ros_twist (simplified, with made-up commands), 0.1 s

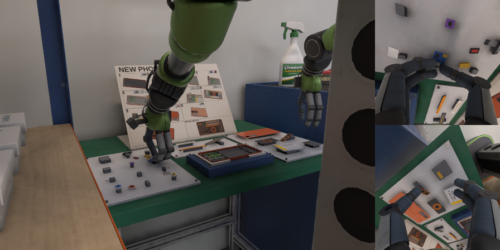R 297 -292 87, 0 0 -100, -87 50 0, 65, tips 0 -42 146, 12 40 147, -12 40 147. L 386 183 11, 6 1 -100, 99 14 6, 3, tips 0 12 131, 12 -10 131, -12 -7 131. Base. Camera -282 428 271, 87 -44 -23, -46 -89 -2

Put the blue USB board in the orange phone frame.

right_twist: {linear: {x: 0.000, y: 0.000, z: 0.000}, angular: {x: 0.00, y: 0.00, z: 0.00}}
right_gripper: {position: 0.065}
right_thumb: {thumb_x: 0.000, thumb_y: 0.000, thumb_z: 0.000}
right_index: {index_x: 0.000, index_y: 0.000, index_z: 0.000}
right_middle: {middle_x: 0.000, middle_y: 0.000, middle_z: 0.000}
left_twist: {linear: {x: 0.001, y: -0.001, z: 0.011}, angular: {x: 0.00, y: 0.00, z: 0.00}}
left_gripper: {position: 0.000}
left_thumb: {thumb_x: 0.000, thumb_y: 0.000, thumb_z: 0.000}
left_index: {index_x: 0.000, index_y: 0.000, index_z: 0.000}
left_middle: {middle_x: 0.000, middle_y: 0.000, middle_z: 0.000}
cmd_vel: {linear: {x: 0.000, y: 0.000}, angular: {z: 0.00}}
